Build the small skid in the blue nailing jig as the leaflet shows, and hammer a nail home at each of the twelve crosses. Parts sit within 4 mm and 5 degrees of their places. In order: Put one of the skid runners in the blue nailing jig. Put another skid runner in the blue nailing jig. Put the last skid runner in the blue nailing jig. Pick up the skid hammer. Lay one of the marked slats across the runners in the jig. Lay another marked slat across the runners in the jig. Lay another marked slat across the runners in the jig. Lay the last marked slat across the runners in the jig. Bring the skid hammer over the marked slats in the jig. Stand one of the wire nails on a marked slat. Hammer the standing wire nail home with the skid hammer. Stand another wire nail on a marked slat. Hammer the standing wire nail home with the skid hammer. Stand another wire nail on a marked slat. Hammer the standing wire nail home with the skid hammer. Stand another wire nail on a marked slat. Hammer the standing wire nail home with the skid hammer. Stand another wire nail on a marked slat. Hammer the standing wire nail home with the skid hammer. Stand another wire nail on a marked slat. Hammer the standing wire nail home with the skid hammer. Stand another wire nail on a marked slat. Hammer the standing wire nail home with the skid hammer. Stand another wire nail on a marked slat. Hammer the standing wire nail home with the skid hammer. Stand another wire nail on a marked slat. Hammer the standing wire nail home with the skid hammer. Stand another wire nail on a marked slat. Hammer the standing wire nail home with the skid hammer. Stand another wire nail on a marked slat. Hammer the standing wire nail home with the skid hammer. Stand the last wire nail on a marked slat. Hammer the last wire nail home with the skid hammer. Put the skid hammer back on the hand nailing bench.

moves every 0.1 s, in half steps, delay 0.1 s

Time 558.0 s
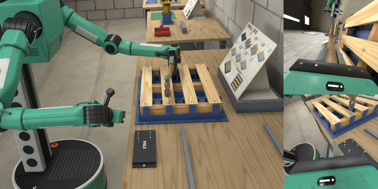C527 R469660521535548580592499460014e359636491 L529651608483506402501600506036e450634687

R421502460502492500500e450494503 L494290504438500512500
R455500481 L492352508458500505500
R486498498500498500500
hold
hold
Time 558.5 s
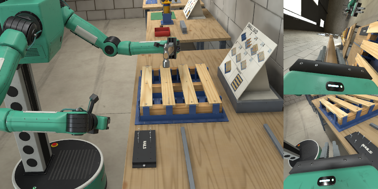C527 R456661515532547582593500464014e347634491 L529623609483478404496597478032e448636685

L496492502
hold
R496498502 L494490502
hold
hold
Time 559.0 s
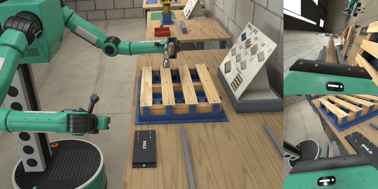C527 R456661515532547582593500464014e347634491 L529623609483478404496598478032e448636685

R496498502
hold
R490498498
R455498479502496500500 L494494502
R419500460502492500500 L494520500502500500500
R401504453502490500500 L496650496544500491500e513484520
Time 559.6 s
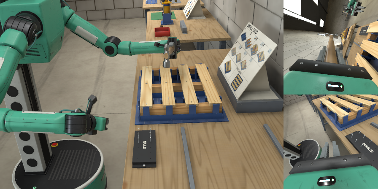C527 R452662513531547583594500465014e344634491 L529623609483478404496598478032e448636685

R407512455502492498500 L500740498572500486500e522470515
R439530472502494500500 L502556508516500500500e504488506
R468540487 L496340504454500509500e492508492
R486530496 L498466498500500500500e498498504
R492508500 L498660500556500489500e514478500
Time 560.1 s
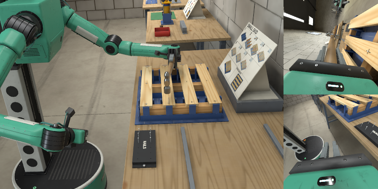C527 R434668503526545585596500471014e334633494 L530636608483491402498600491032e449635687

L500554506518500500500
L498342506456500509500
L496472502498500500500
L496658502552500489500
L498556506516500500500e504494506
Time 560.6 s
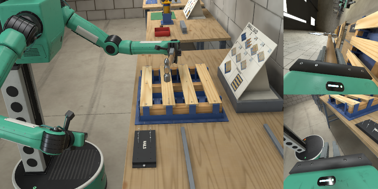C527 R433669503526546585596500471014e334633494 L530637607483498401501600498032e450634687

L498316506446500511500e496504498
L494312506450500509500e496506494
L492410506e502496492
Le502498496
hold
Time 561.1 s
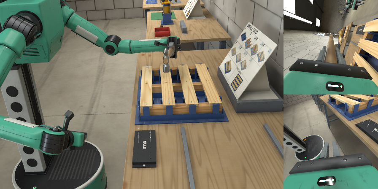C527 R433669503526546585596500471014e334633494 L529624607483485403497599485032e449635687

hold
hold
R498496502 L494492502
hold
hold
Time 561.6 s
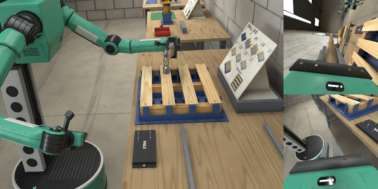C527 R433669503526546585596500471014e334633494 L529625608483487402498599487032e449635687

hold
L498492506490500502500
L498514506496500500500
L500646500538500493500
L500740500570500488500
